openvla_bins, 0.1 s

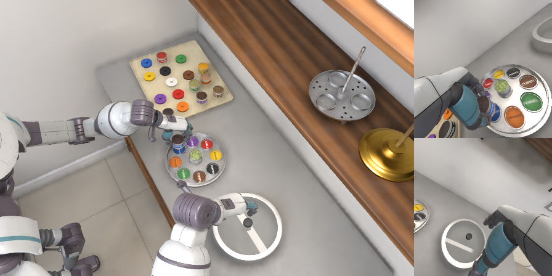R 66 249 1126, 0 54 84, 92 -34 21, 119, tips 21 -14 152, 30 130 154, 6 130 155. L -121 8 1498, 0 54 84, -92 33 -22, 44, tips 21 -25 153, 30 -89 155, 6 -89 154. Base. Camera 1353, 0 -54 -84

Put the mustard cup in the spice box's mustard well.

128 128 128 128 128 128 255 128 128 128 128 128 128 128 128 128 128 132 134 128 128 128 62 128 128 128 128 128 128 128 128 128 128 128 128
